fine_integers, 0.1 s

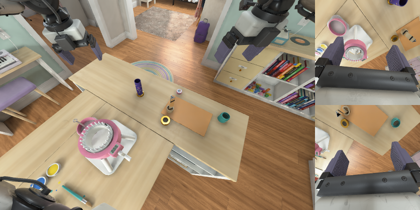R 600 -87 416, 2 8 -100, 54 -84 -6, 94. L 454 404 380, 9 -2 -100, 52 -85 6, 94. Camera 223 26 620, 48 19 -85, 37 -93 0
60014,-8697,41559,-29436,-8544,-633,9400,45411,40374,38028,29809,8330,1240,9400

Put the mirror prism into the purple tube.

60223,-7403,41587,-29335,-8885,-635,9400,44450,41321,38010,29723,8686,1235,9400
